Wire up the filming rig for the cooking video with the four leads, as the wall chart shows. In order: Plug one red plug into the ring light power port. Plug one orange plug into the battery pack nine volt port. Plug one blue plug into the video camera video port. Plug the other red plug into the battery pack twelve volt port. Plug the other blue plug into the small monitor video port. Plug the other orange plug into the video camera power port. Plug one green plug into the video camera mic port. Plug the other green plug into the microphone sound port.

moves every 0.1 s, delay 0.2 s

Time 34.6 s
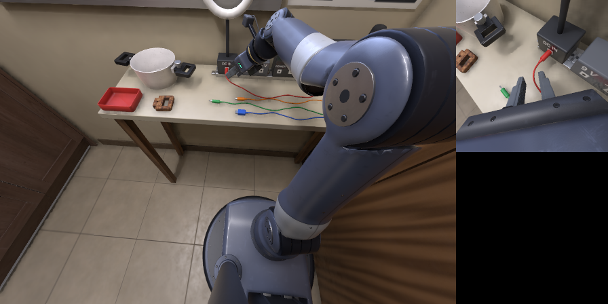C559 R504586387446574540559499581027e542522281

R507502488499482500500
R508504487500482500500
R511507484500482500500
R514509481500482500500
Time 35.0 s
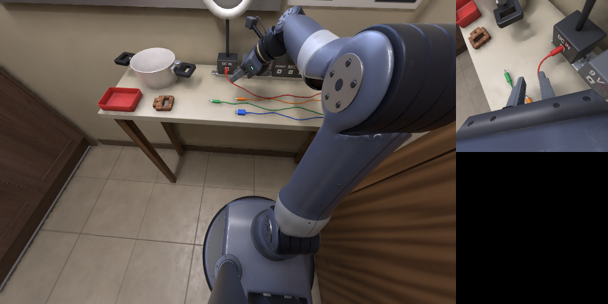C559 R506587383437574523534500594027e543523286

R514510481500484500500
R512509483500488499500
R508505490499494499500
hold
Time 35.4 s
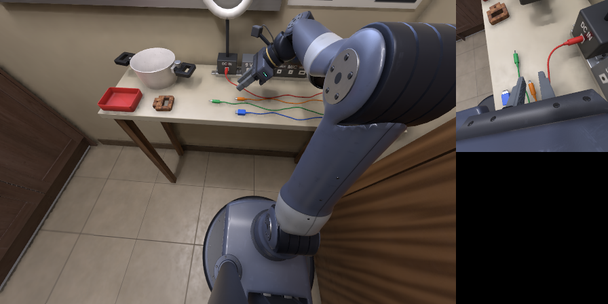C559 R511590375433574506508500600027e545524289

R501500499500499500500
hold
hold
R500507501500500500492
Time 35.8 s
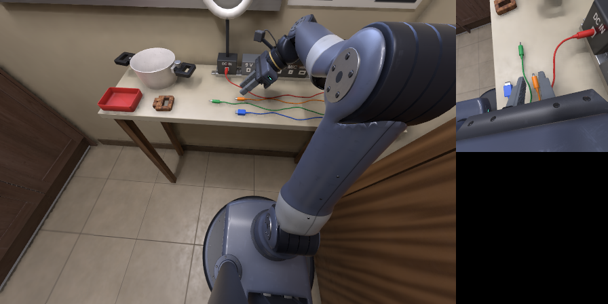C559 R514592373434575502502500600027e546524290

R500514501
R500517501
R500515500
R501514500
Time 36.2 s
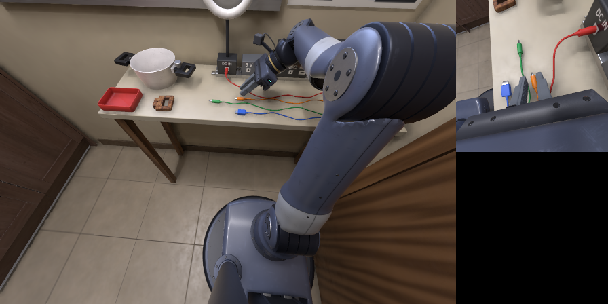C559 R513595373434575501502500600019e546525291

R501512499
R500507499
hold
R500502499500500500481
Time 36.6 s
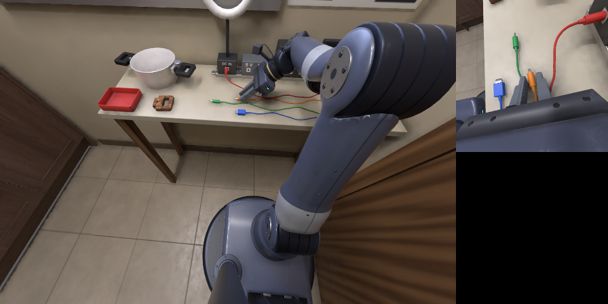C559 R514601373433575501502500600019e546526293

hold
hold
hold
hold
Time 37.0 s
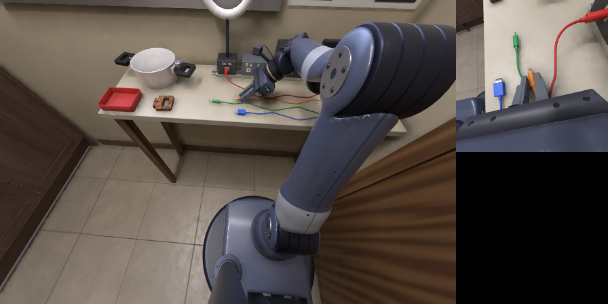C559 R513602373433574501502500600012e546526294

hold
R500492503501505500500
R500483504501510500500
R501482504500514500500
R502486506500517500500
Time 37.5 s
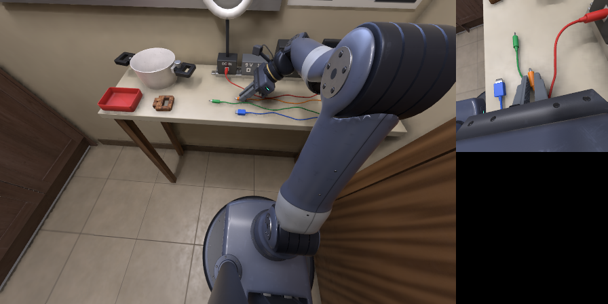C559 R514600373433574503505500600011e546525292

R502491507500519500500
R502494507500519500500
R503496507500519500500
R503497507500519500500
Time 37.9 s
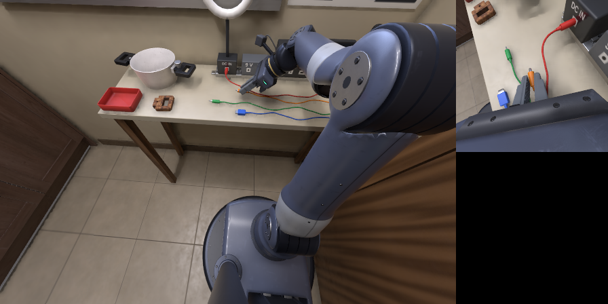C559 R514595376435574517525500597011e545523284

R503497508500519500500
R503497508500519500500
R504498508500518499500
R504498508501519500500
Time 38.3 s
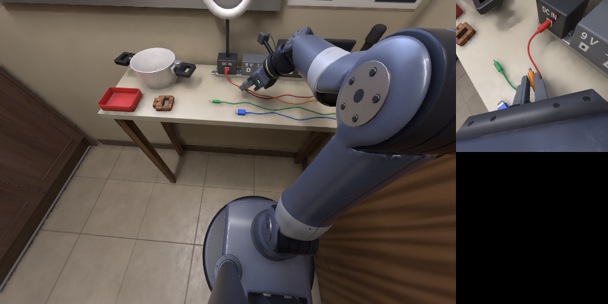C559 R515593380444574536555501583011e544521278

R504498509501519500500
R504497509500519500500
R504498509500518500500
R505498509500518500500
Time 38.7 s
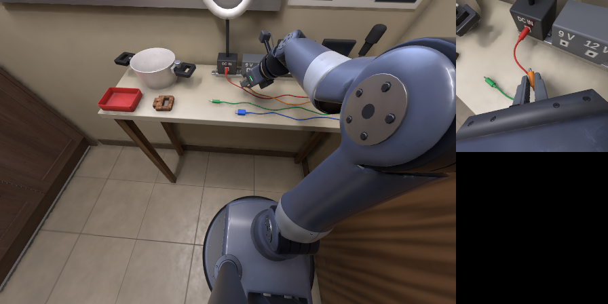C559 R516592384457574551577500564011e543520273

R504499509500519500500
R504499509500519500500
R505499509500519500500
R505499509500519500500
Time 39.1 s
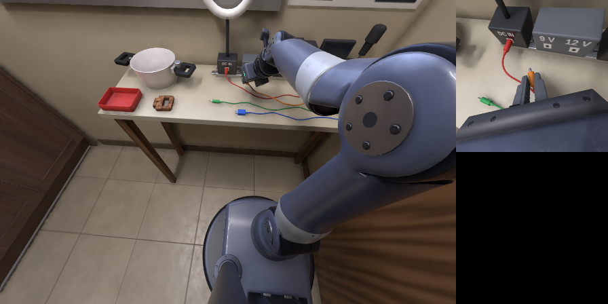C559 R518592388473575561591500540011e542520272

R504499510500519500500
R505500511500519500500
R505502514500517500500
R504502515500513501500
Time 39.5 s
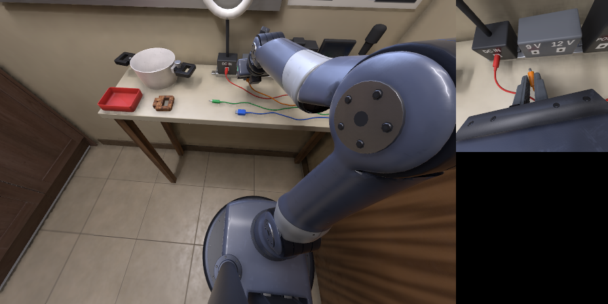C559 R519592392492575566599500513011e541520274

R503502510500508501500
R502500503500503500500
hold
hold
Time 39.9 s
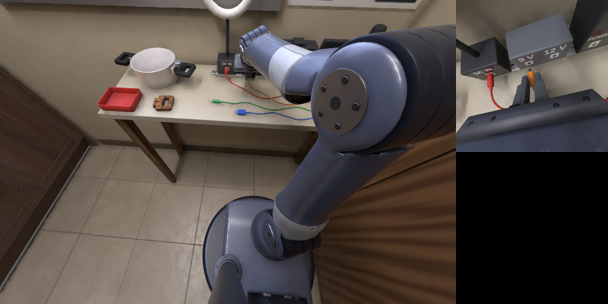C559 R521593398504575566600500493011e538522280

R501500503500501500500
R501500507499501500500
R501500509499501500500
R501499509
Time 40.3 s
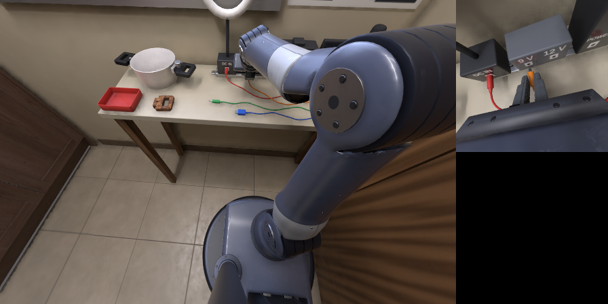C559 R521592399505575566600500492011e538522281

R501499510
R502499513
hold
R501499507
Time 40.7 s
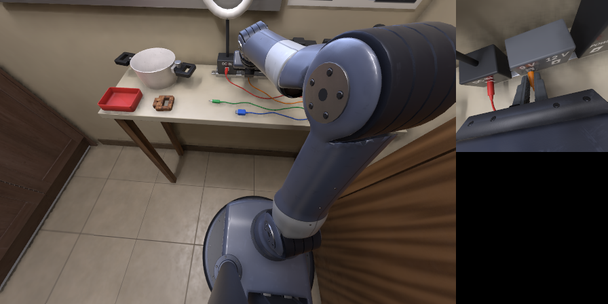C559 R521593402506576565600500491011e537523285

hold
hold
R501499502
R500499498
hold
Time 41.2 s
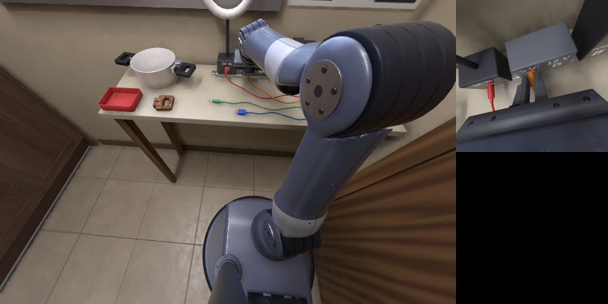C559 R522593403506577564600500491011e537523286

R500499498
hold
hold
R501499499500500500513
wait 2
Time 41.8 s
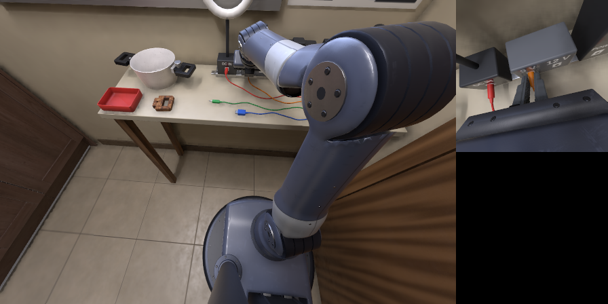C559 R521593403506575566600500491011e537523285

hold
R500500500
hold
hold
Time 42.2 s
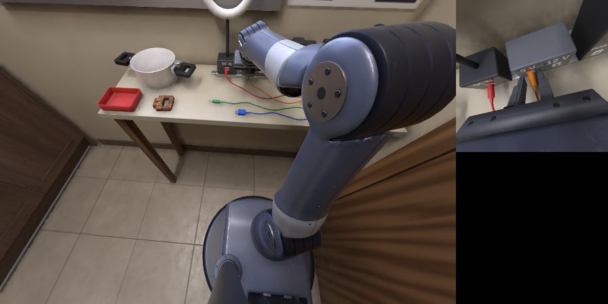C559 R522593403506575565600500491024e537523285

hold
R500492493
R499485486500498500511
R498484483500491500500
R497488484500485500500
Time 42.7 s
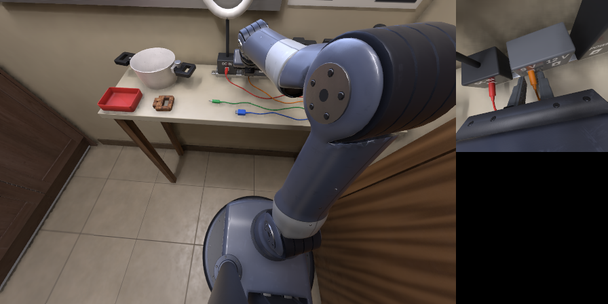C559 R521591401506575566600500491024e538523284

R497493485500483501500
R497496487500482501500
R497497488500482500500
R497497488500482499500
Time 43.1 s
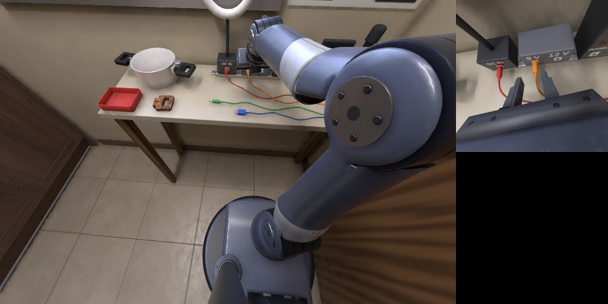C559 R520586394491575565599500514035e540521275

R497498487500482500500
R497498487500482500500
R497498487500482500500
R497499488499482500500
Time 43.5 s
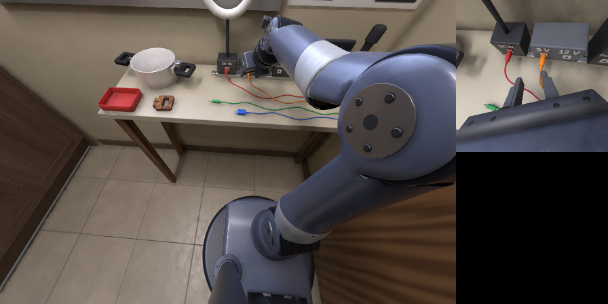C559 R518585389474575560592500540035e542520271

R497499487499482500500
R497499487500481500500
R497499487501482500500
R497500487500482500500
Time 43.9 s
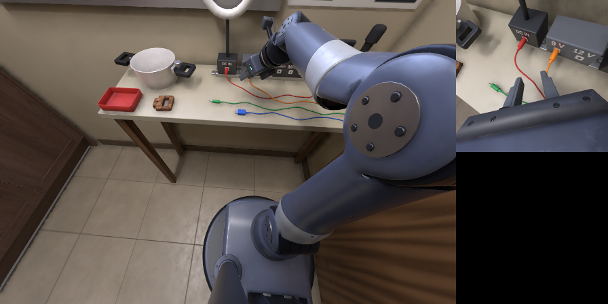C559 R517585383458576550577500563035e543520271

R498501486500482500500
R498502486500481500500
R498502485500482500500
R498502484500482500500
